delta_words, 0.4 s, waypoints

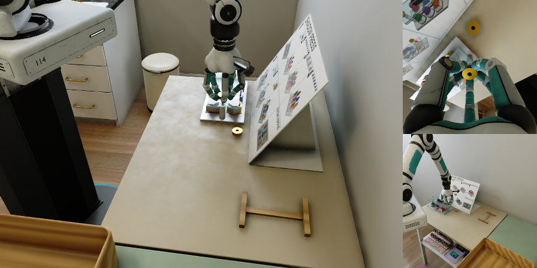R 57 541 863, 0 100 0, -96 0 28, 25, tips 0 -21 146, 19 -7 146, 12 16 146, -12 17 146, -20 -7 147. Base. Camera 1418, -1 62 78, 100 1 0

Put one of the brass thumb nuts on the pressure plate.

R down 10 close 15t500510495i487503493m489489492r510488492l516504491 B500500500
